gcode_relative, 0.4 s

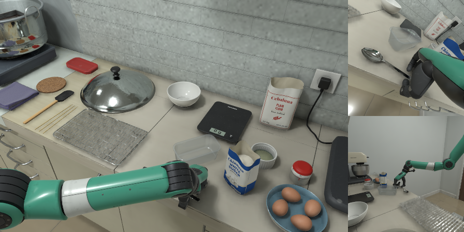R 571 -432 -1, 1 0 -100, 100 -9 1, 17, tips 24 32 133, 26 84 134, 8 54 93. Camera 79 -635 754, 68 37 -63, 48 -88 1

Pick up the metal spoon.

G91 G1 X0.1 Y0.1 Z2.2 A0.0 B0.0 C0.0 S9.9
M100 (thumb) 0.0 5.2 -0.1
M100 (index) 0.7 -5.1 -0.5
